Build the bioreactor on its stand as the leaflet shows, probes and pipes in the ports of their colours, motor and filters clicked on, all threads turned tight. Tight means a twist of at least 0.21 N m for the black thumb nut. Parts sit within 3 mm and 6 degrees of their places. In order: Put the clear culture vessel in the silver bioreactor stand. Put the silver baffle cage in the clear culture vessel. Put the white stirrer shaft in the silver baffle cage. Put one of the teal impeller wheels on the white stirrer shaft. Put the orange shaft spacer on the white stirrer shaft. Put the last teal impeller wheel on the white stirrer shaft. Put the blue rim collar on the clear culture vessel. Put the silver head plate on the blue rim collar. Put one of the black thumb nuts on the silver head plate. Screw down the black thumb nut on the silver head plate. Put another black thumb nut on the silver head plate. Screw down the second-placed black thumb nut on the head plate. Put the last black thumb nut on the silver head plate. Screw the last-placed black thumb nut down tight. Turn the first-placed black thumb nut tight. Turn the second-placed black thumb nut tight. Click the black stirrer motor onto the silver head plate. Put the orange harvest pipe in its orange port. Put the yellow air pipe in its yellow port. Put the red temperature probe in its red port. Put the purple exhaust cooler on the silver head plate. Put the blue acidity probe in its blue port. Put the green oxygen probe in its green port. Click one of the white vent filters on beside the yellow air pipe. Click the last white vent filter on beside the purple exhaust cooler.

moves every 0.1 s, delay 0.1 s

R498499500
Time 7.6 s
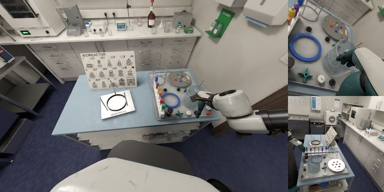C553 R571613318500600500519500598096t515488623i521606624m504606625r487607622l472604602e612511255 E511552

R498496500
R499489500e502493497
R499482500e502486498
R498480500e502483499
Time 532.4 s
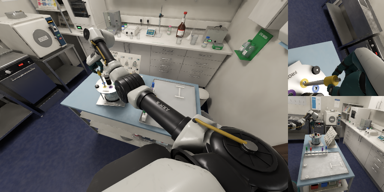C550 R426596383495598520404500472007t515531624i515561625m507545563r490543556l478542551e487568316 E475550

hold
hold
R498500497
R497501497499500500500
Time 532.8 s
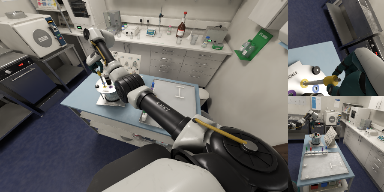C550 R426596383495598520404500472007t516531624i515561625m507545563r490543556l478542551e487568316 E475550

R498501497
R500499498
R500501498
R500502498
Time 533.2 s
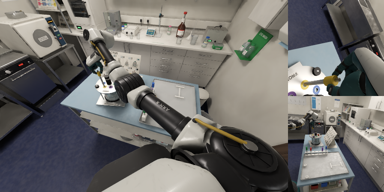C550 R425597382495598519404500472007t516531624i515561625m507545563r490543556l478542551e487567316 E475550

R500502498
R500502498
R499503498
R499505498
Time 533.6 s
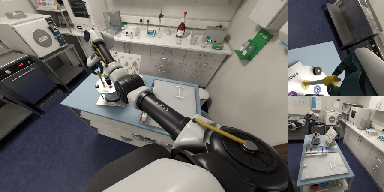C550 R425598382494598519404500472007t516531624i515561625m507545563r490543556l478542551e487568316 E475550

R500498498
hold
hold
hold
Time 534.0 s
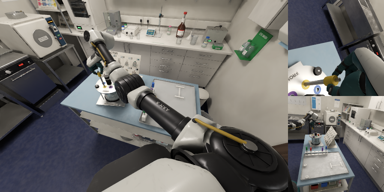C550 R425598382495598519404500472007t516531624i515561625m507545563r490543556l478542551e487568316 E475550

hold
hold
R499496498
R499494498
R499493498t500514496
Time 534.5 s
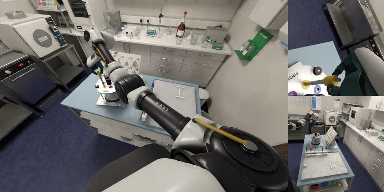C550 R425598382495598519404500472007t516531624i515561625m507545563r490543556l478542551e487568316 E475550

R500494498
R500495498
hold
hold
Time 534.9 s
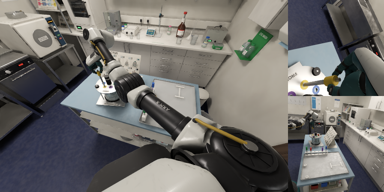C550 R425596382495598519404500472007t515531624i515561625m507545563r490543556l478542551e487567316 E475550

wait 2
R500500499500500501500
R500502499
R501503499
R500503498
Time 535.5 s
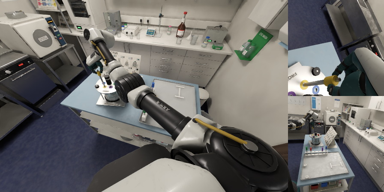C550 R425597383494598519404499472007t515531624i515561625m507545563r490543556l478542551e487568316 E475550

R500503498
R499503498
R499503498
R499503498t502514496
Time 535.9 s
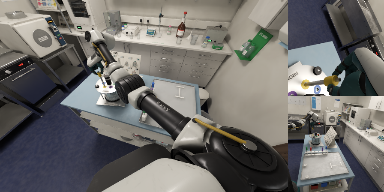C550 R425599383494598519404499472007t515531624i515561625m507545563r490543556l478542551e488569316 E475550

R500503498
R500502498
hold
R500499498
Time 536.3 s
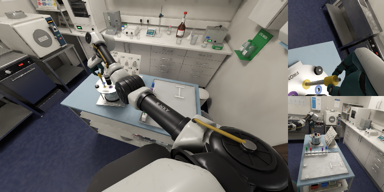C550 R425601383494598519404499472007t515531624i515561625m507545563r490543556l478542551e488569316 E475550

hold
hold
R500503498
R500509498
R500515498
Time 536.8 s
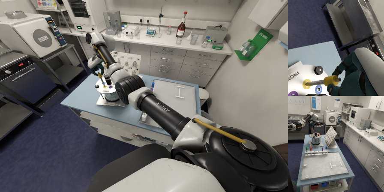C550 R425602383494598519404499472007t515531624i515561625m507545563r490543556l478542551e488570316 E475550

R500518498
R500521498
R500523497
R499521498
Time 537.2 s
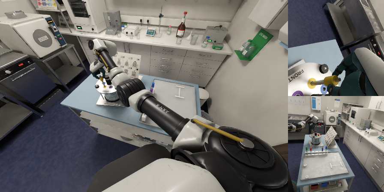C550 R425609383494598519404499472007t515531624i515561625m507545563r490543556l478542551e488573315 E475550

R500520497
R500517498501500500500
R500516498
R499512498
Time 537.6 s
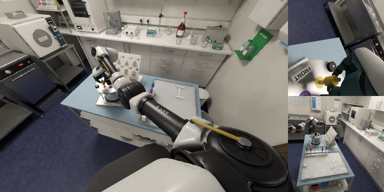C550 R426618383494598519404499472007t515531624i515561625m507545563r490543556l478542551e489577314 E475550

R500510498
R500507498
R500505498
R500502498
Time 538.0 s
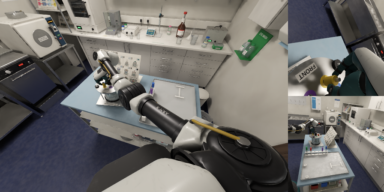C550 R425623383494598519404499472007t515531624i515561625m507545563r490543556l478542551e489578314 E475550

hold
R500498498
hold
hold
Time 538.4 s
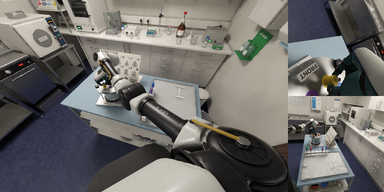C550 R425624383494598519404499472007t515531624i515561625m507545563r490543556l478542551e489578314 E475550

Rt501507498i501493498
Rt501500500i500499500
Rt500498500i500502500
Rt500496500i500504500
Rt500495500i500506500m500500502r500499502l500499501
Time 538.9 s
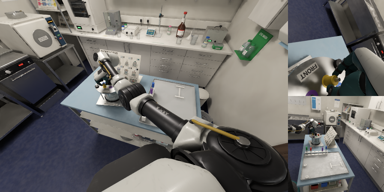C550 R425624383494598519404499472010t516529624i515562626m507545563r490543556l478542551e489578314 E475550

Rt500497500m500497504r500500504l501497503
Rt500499500m499499506r500499505l501498505
Rm499500506r500497505l500499503
Rm500500506r500497504l500500502
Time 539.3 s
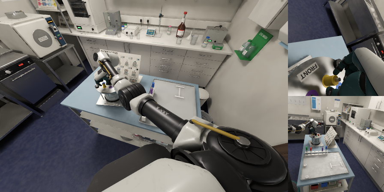C550 R425624383494598519404500472015t515525624i515568626m507543567r490543560l479539554e489578314 E475550

Rm500500505r500498503l500500502
Rr500500502
Rm500500502r500500502l501500502
hold
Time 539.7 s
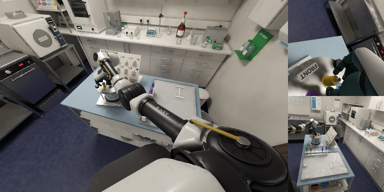C550 R425624383494598519404499472016t515525624i515569626m506543574r490540565l479539558e489578314 E475550

R500497498r500500501l500500502
R500487498
R501475498t500497500i500503499
R509466495500501500500
R519466490499503500500
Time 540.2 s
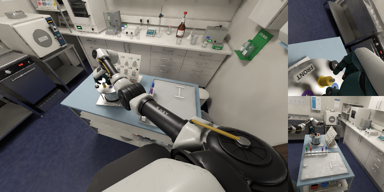C550 R426618382494598520404499472017t515524624i515570625m507543574r490540566l478539559e489578314 E475550

R531481485497506499500
R540496482497508499500
R547508480496509499500
R552512478495510499500
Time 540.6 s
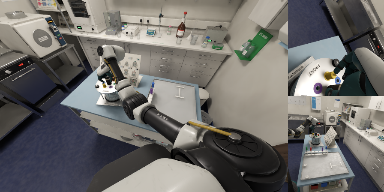C550 R439612377495598518402499480020t515522624i515572625m507543574r490540566l478539559e492590310 E475550

R557515476495511498500
R558516474495511498500
R560516474495511499500
R559515475495511499500
